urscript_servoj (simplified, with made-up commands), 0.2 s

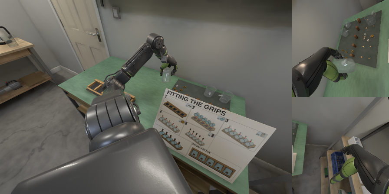R joints 123 40 -80 88 -93 97 -132, 506 -189 505, 0 0 -100, 100 0 0, 96, tips 15 -12 123, 21 106 124, 4 106 125, -13 107 122, -28 104 102. L joints 6 62 30 100 65 -91 -19, 408 545 232, -2 17 -99, -98 19 5, 52, tips 15 -12 125, 24 -78 125, 6 -81 125, -10 -43 56, -22 -42 51. Torso joints 444. Base. Head 66 46. Camera 55 75 614, 28 63 -72, 91 -41 0
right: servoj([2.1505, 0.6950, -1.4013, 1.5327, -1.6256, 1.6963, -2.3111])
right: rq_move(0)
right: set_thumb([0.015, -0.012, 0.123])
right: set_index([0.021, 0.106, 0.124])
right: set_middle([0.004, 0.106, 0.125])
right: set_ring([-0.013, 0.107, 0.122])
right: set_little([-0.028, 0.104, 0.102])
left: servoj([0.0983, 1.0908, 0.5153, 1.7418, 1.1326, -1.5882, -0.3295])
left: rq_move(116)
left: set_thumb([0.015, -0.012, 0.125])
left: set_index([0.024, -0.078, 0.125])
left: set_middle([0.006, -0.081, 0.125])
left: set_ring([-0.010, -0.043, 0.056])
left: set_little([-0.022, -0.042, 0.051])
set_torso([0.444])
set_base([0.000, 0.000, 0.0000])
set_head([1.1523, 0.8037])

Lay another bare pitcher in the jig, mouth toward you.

right: servoj([2.1504, 0.6956, -1.4013, 1.5338, -1.6259, 1.6959, -2.3107])
left: servoj([0.0224, 1.1366, 0.6038, 1.7071, 1.0984, -1.6077, -0.0115])
left: rq_move(156)
left: set_thumb([0.017, -0.048, 0.116])
left: set_index([0.022, -0.061, 0.122])
left: set_middle([0.006, -0.062, 0.120])
left: set_ring([-0.011, -0.043, 0.056])
set_base([0.000, 0.000, 0.0001])
set_head([1.1504, 0.8034])
